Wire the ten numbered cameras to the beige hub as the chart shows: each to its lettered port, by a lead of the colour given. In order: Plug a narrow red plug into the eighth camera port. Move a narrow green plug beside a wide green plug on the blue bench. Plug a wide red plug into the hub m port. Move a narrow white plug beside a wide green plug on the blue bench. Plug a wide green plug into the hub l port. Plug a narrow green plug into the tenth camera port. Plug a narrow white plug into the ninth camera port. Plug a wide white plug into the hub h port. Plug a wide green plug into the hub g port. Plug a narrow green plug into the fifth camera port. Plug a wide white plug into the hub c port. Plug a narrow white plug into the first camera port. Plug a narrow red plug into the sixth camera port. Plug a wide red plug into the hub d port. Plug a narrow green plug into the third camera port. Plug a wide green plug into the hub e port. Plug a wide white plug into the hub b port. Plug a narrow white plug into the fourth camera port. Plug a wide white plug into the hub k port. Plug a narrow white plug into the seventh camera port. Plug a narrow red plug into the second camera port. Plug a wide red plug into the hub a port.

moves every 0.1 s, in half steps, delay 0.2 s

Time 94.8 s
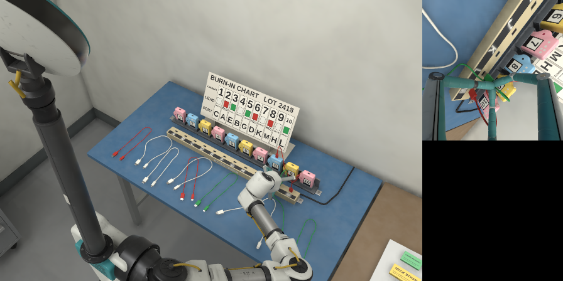C549 R559865512539572557533431564000t500498665i507503668m493503668e545805381

hold
hold
hold
R497496499
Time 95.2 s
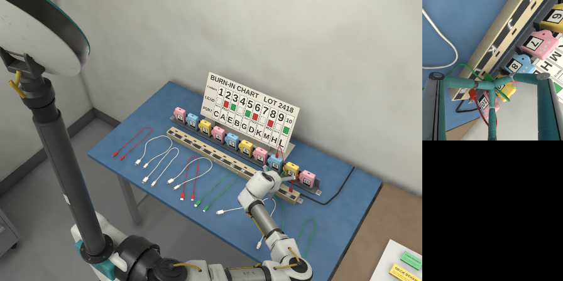C549 R559865512539572557533431564000t500498665i507503668m493503668e545805381

R496494500
R495492498
R494492496
R495494493
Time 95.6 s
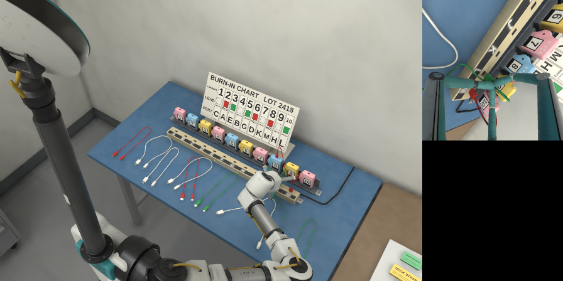C549 R558865512539572557533431564000t500498665i507503668m493503668e545805381

R496498495
R497504499
R498506501
R498506501
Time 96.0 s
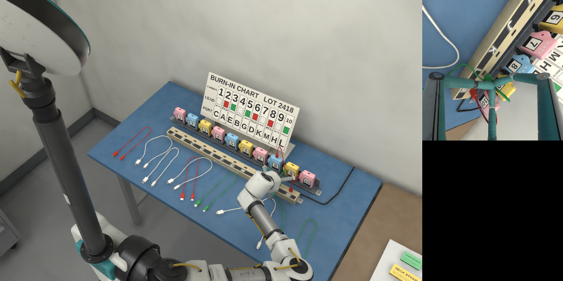C549 R558865512539572557533431564000t500498665i507503668m493503668e545805380

R497504499
hold
hold
hold
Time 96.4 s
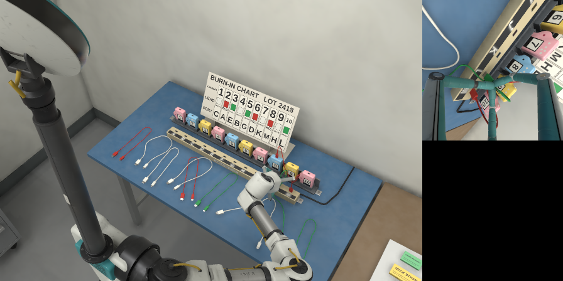C549 R558865512539572557533431564000t500498665i507503668m493503668e545805381

R497508499
R497512499
R497518497
R497520497
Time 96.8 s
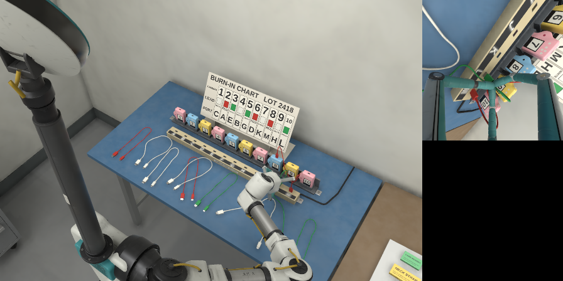C549 R558866512539572557533431564000t500498664i507504668m493504668e545806381

R497524497
R497524499
hold
hold
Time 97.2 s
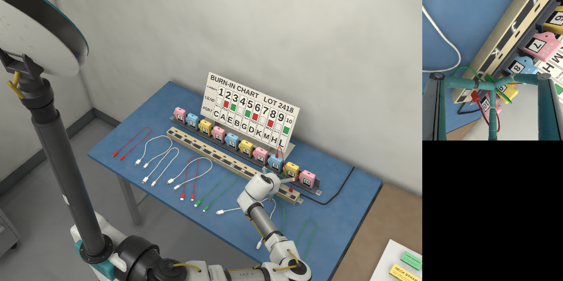C549 R558867512539572558533431564000t500500663i507505667m493505667e545807381

R498518496
hold
hold
R499516498
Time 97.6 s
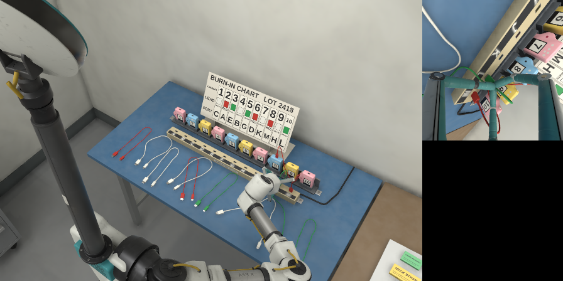C549 R558868511539572557533431564000t500499664i507505667m493505667e544807380

R497514499
hold
hold
hold
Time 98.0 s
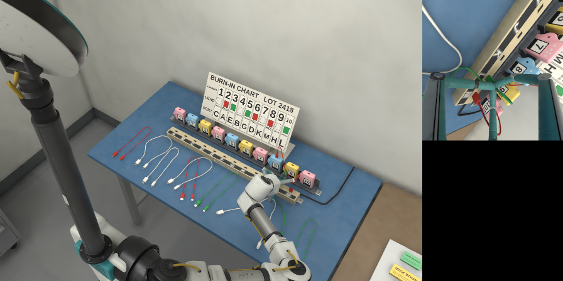C549 R558868511539572558533431564000t500500663i507506667m493505667e544807380

R497506499t500501500i490493495m510493495
R497496499t500495502i496496497m504497497
R497494499t500489503i503500499m497501499e504490498
Rt500487504i506502500m495503500
R495494498i506504501m494504501
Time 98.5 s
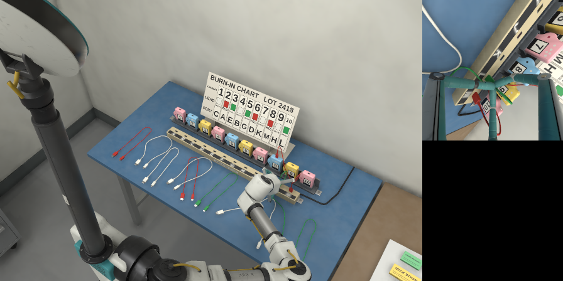C549 R558868512539572557533431564000t500497664i507504667m493504667e545807381

R494490496i504502501m496502501
R492484491i501501500m499501500
R486474482
R477458468
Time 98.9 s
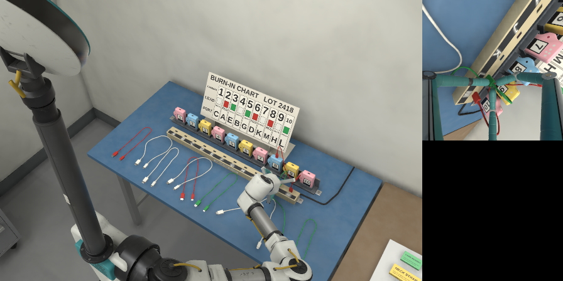C549 R558868511539572557533431564017t500485668i513507668m487507668e545806380

R469444455498498501500
R465440445485494505500
R467444440472490510500
R472454436462486512500
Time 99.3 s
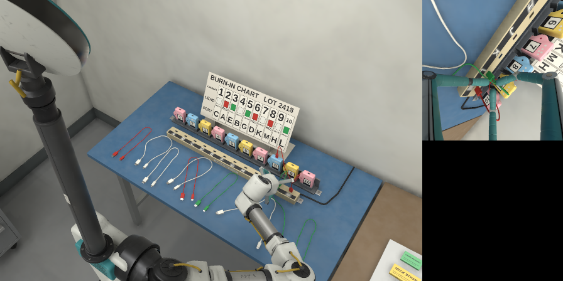C549 R553859504538574556533433566016t500485668i513507667m487508667e547802374

R478464429458486514500e517434488
R484470424458486514500
R490476422459486516500
R491484421457484517500
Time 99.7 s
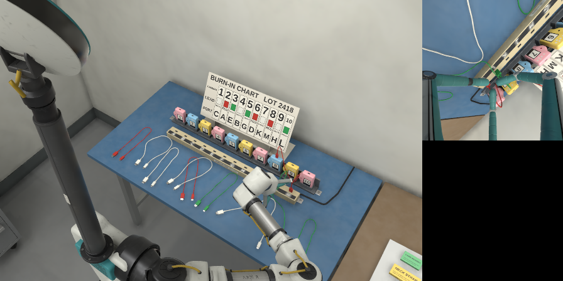C549 R549853490527587540531453582016t500485668i513507667m487508667e550791372

R495490419457484517500
R498498420458484514500
R500506421458486514500
R503516422458486514500
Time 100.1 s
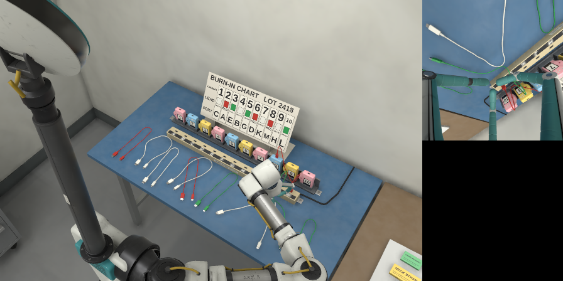C549 R547852476517596521527475593016t500485668i513507667m487508667e551784370

R505524428458486514500
R505534432458486514500
R504544439458486514500
R504554450458486514500
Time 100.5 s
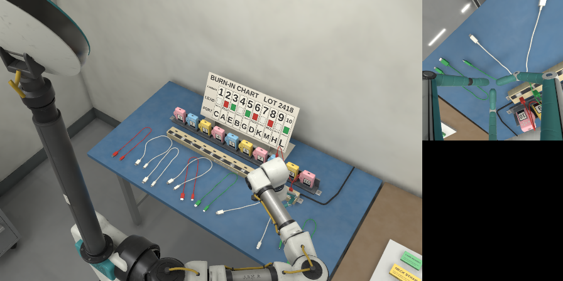C549 R548857459506600495518504598016t500485668i513507667m487508667e551783372

R504564459460486513500e491520550
R501566473468488512500e490520548
R499560483477492508500
R499540492
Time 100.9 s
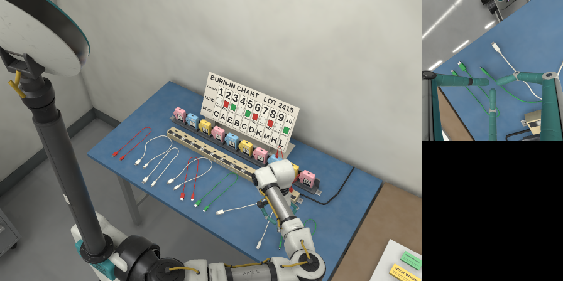C549 R548868450499596471508529595016t500485668i513507667m487508667e550786380

R498518496496498500500
hold
R497498499
hold
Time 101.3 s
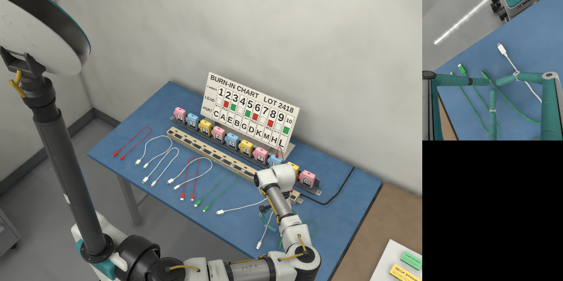C549 R549873449498594466505534594016t500485668i513507667m487508667e549788382

hold
Rt500501502
hold
Rt500492503
Rt500492503
Rt500492503
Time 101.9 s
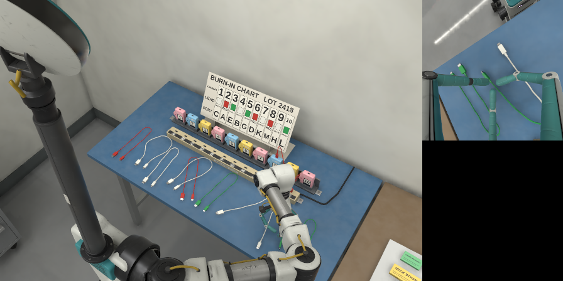C549 R548873449498594466505534594016t500486670i513507667m487508667e549788382

Rt500492503
Rt500492503
Rt500491503
Rt500492502
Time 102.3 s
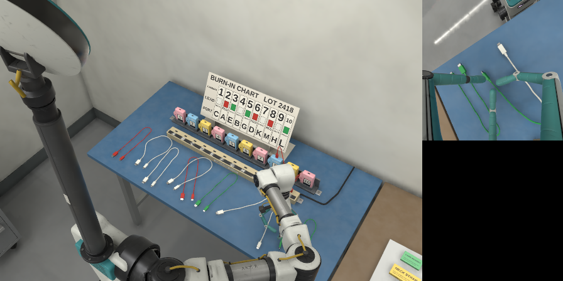C549 R548873449498594466505534594024t500473674i513507667m487508667e549788382

Rt500493502
Rt500495502
Rt500497502
Rt500497502
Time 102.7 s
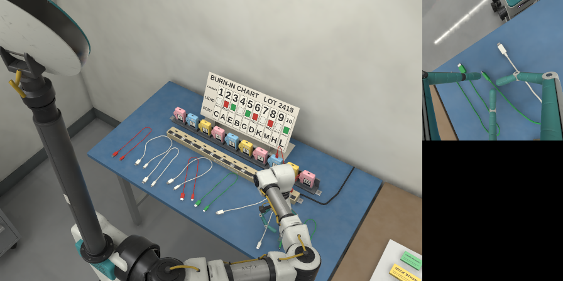C549 R549873449498594466505534594032t500462678i513507667m487508667e549788382

R499498498498502501500t500497502
R503506492494510501500t500497502
R508514483490520502500t500497502
R509522481488528503500t500497502
R511524480486530502500t500497502
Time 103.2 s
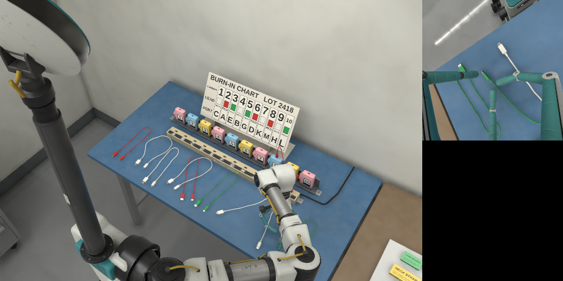C549 R549874447496593463510537592035t500458681i513507667m487508667e549789383

R506526484487528501500t500496502
R504526489489524500500t500496502
R501522493494514501500t500496502
R500518496t500496502
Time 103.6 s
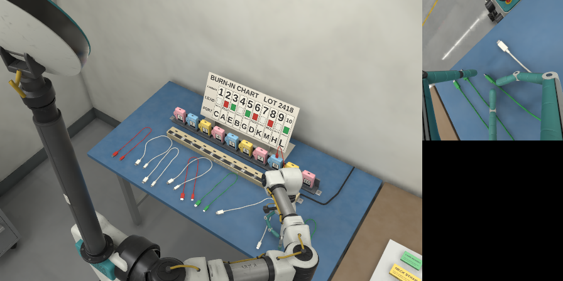C549 R550879444487590458525544586038t500453684i513507667m487508667e548792386

Rt500496502
R497504499t500496501
R497498499500500500500t500496501
Rt500496501
